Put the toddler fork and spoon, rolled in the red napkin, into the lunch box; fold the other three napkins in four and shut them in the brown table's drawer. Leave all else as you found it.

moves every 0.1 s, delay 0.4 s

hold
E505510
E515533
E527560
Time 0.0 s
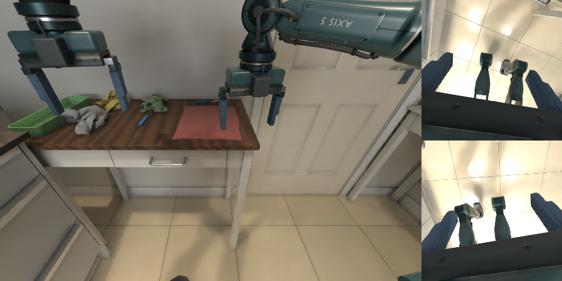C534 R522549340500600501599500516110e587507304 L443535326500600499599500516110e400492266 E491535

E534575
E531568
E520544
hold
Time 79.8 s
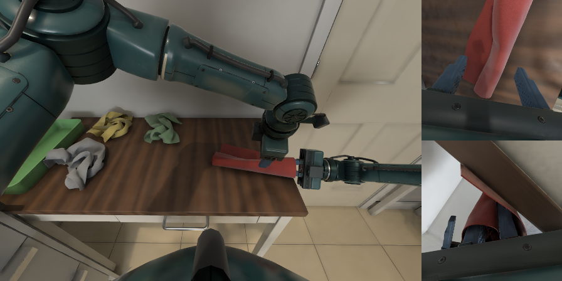C542 R546597333401505514496580440018e623543275 L537583331508592538483539409069e462508304 E500542

R500492500 L497510497514500498500e510500495
R500493500 L498509497514500498500e508508501
R500494500 L498506498514500497500e506513505
R500495500 L498504499513500497500e505514506
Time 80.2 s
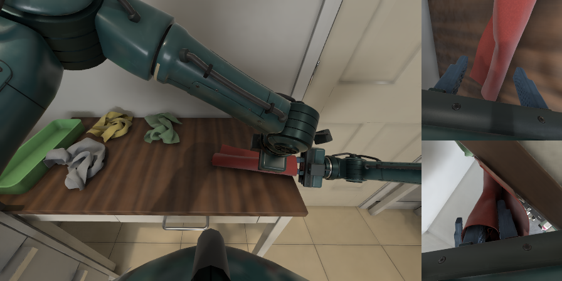C542 R546595333401505514496580440018e624542275 L536585330511582556484557420065e464502300 E500542

L499502500508500499500e504510503
L500501500
L500500500500500500500
L500500500
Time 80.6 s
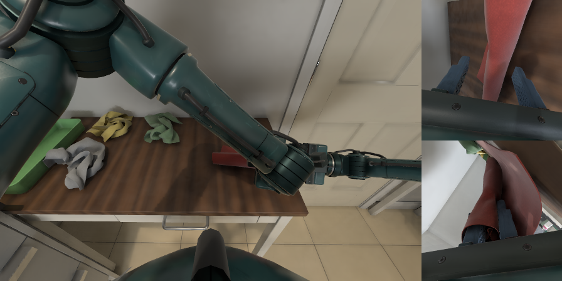C542 R546591333401506514496580440018e625540273 L535588329514568572487574434065e467505300 E500542

hold
L500501501
L501503503e499505503
L501504504e498509505
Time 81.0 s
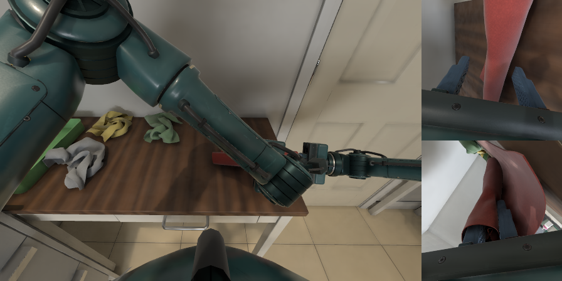C542 R546591333401505514496580440018e625540273 L535588328515564575487577437065e468507301 E500542

L501504504e497509505
L501504504e498507504
L500504504e499506503
L500504505e499506503
L501504505e499507503
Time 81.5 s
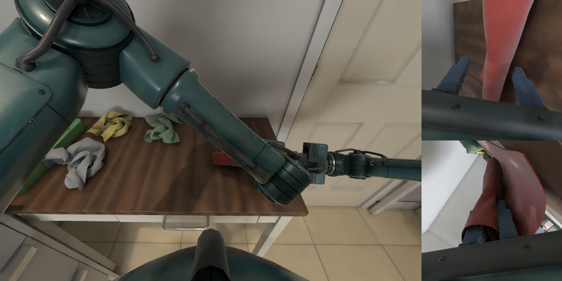C542 R546591333401505514496580440018e625540273 L535589330515564575487577437065e468509302 E500542

L501504504e499507503
L500504503e497508504
L500503504e497509504
L501504504e498509504
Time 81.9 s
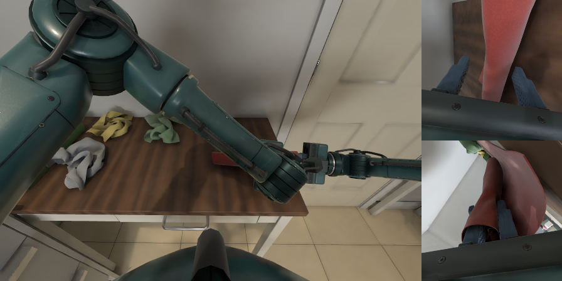C542 R546591333401505514496580440018e625540273 L536591331515564575487577437065e467512304 E500542

L501504504e499508503
L501504504e498508503
L501504504e497507503
L501503504e499506502
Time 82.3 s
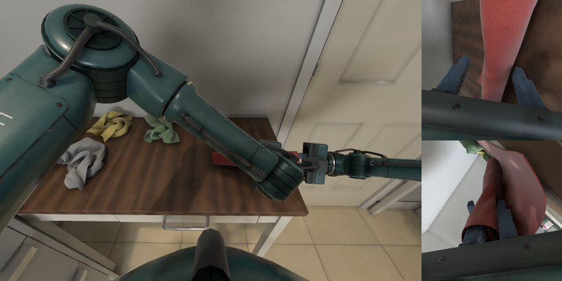C542 R546591333401505514496580440018e625540273 L536592333515564575487577437065e466515305 E500542

L501504504e499506502
L500504504e499506502
L500504504e499506502
L501504504e497508503
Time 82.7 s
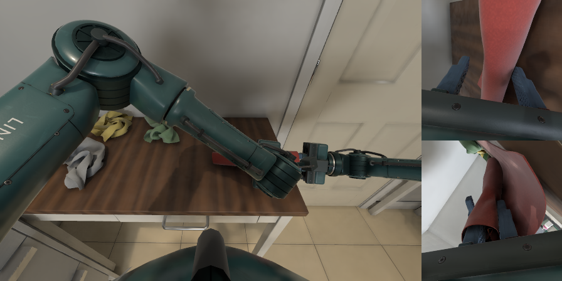C542 R546591333401505514496580440018e625540273 L536594335515564575487577437065e465519307 E500542

L501504504e497509503
hold
hold
hold
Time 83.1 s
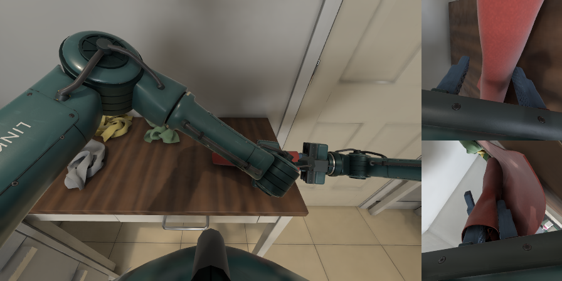C542 R546591333401505514496580440018e625540273 L537596337515564575487577437065e465521307 E500542

L500500500500500500497
hold
L500500500500500500497
L500500500500500500497
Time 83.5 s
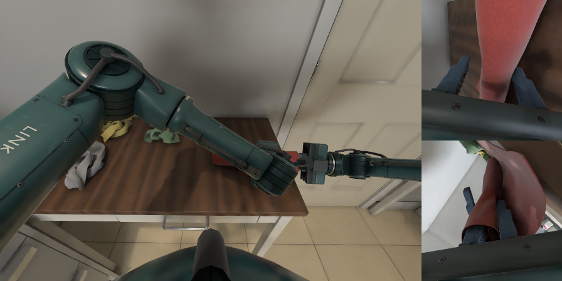C542 R546591333401505514496580440018e625540273 L537597338515564575488577437065e464524308 E500542

L500500500500500500497
L500500500500500500497
L500500500500500500497
L500500500500500500497
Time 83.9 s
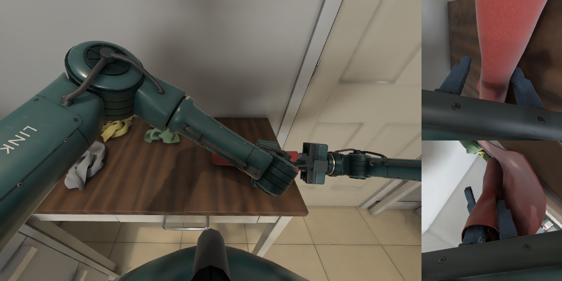C542 R546591333401505514496580440018e625540273 L537597338515564575488577437059e464524308 E500542

L500500500500500500497
L500500500500500500497
L500500500500500500497
L500500500500500500497
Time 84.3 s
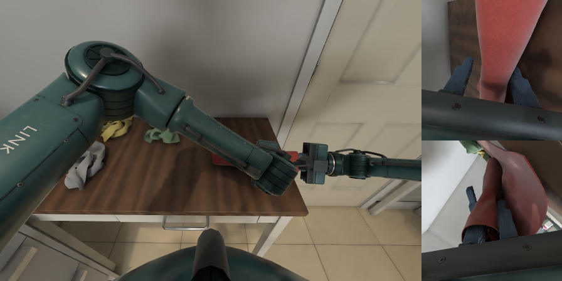C542 R546591333401505514496580440018e625540273 L537597338515564575488577437053e464524308 E500542

L500500500500500500497
L500500500500500500497
L500500500500500500497
L500500500500500500497
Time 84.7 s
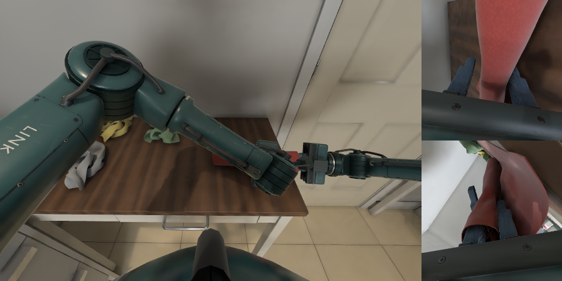C542 R546591333401505514496580440018e625540273 L537597338515564575488577437047e464524308 E500542

L500500500500500500497
L500500500500500500497
L500500500500500500497
L500500500500500500497
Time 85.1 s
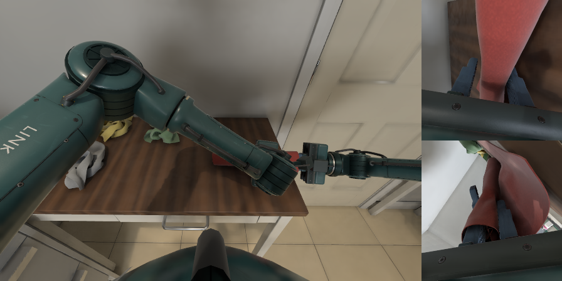C542 R546591333401505514496580440018e625540273 L537597338515564575488577437041e464524308 E500542

L500500500500500500497
L500500500500500500497
L500500500500500500497
L500500500500500500497
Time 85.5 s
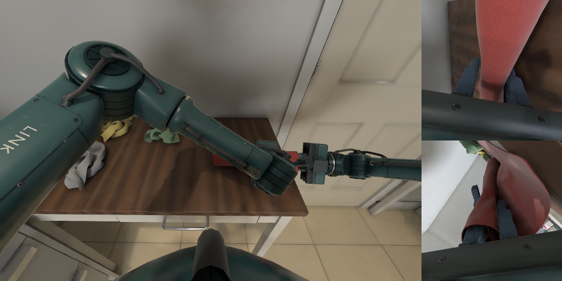C542 R546591333401505514496580440018e625540273 L537597338515564575488577437035e464524308 E500542

L500500500500500500497
L500500500500500500497
L500500500500500500497
L500500500500500500497
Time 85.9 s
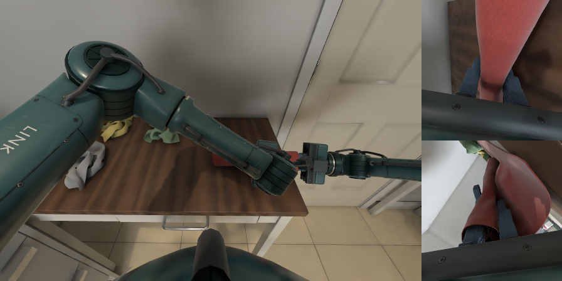C542 R546591333401505514496580440018e625540273 L537597338515564575488577437029e464524308 E500542

hold
L501500500500500500497
hold
L500499500
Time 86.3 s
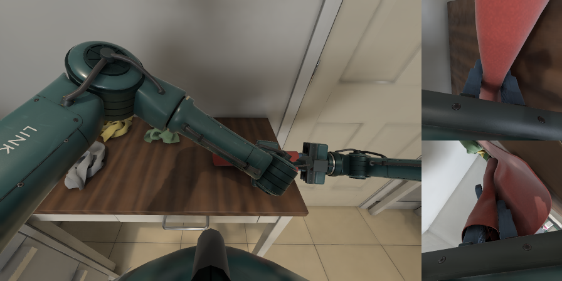C542 R546591333401505514496580440018e625540273 L537597338515564575488577437023e464524308 E500542

L500499500500500500497
hold
L500500500500500500497
hold
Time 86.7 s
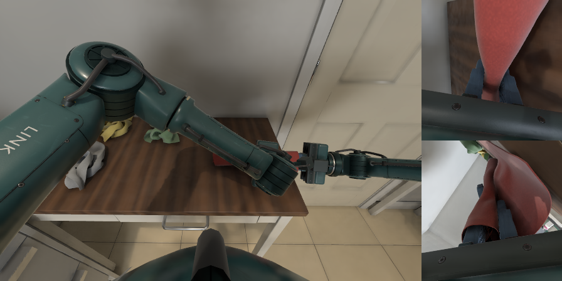C542 R546591333401505515495580440018e625540273 L537597338515564575488576437020e464524308 E500542

L500500500500501500497
hold
hold
L500500500500500501500
hold
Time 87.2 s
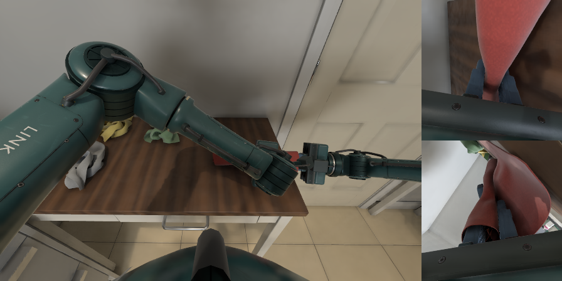C542 R546591333401505515495580440018e625540273 L537597338515564575488577437019e464524308 E500542

hold
hold
hold
hold
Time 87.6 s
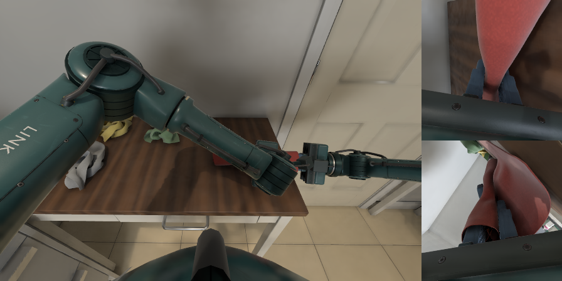C542 R546591333401505515495580440018e625540273 L537597338515564575488576437019e464524308 E500542

L500500500500501501494
hold
hold
R500500500500499499500 L500500500
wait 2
R500500500500499500510
R500500500500499500506
R500500500500500499500
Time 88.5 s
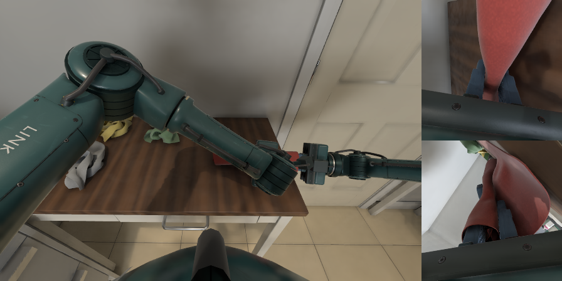C542 R546591333401505515495580440018e625540273 L537597338515564575488577437019e464524308 E500542

L500500500500500500500
hold
hold
hold
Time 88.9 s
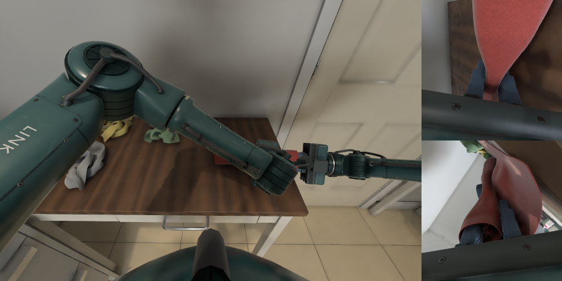C542 R546591333401504514495580440024e625540273 L537597338515564575487576437018e464524308 E500542

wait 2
R502500500
R505499500
R507499499
R507500499
R508500499
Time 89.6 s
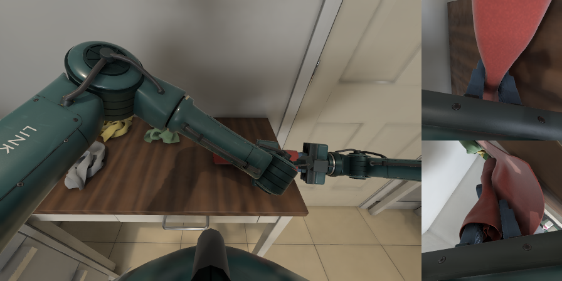C542 R546591333401505514496580440024e625540273 L537597338515564575488576437018e464524308 E500542

R509499499
R510499498
R510500499
R510500499e500497499 Le500500500
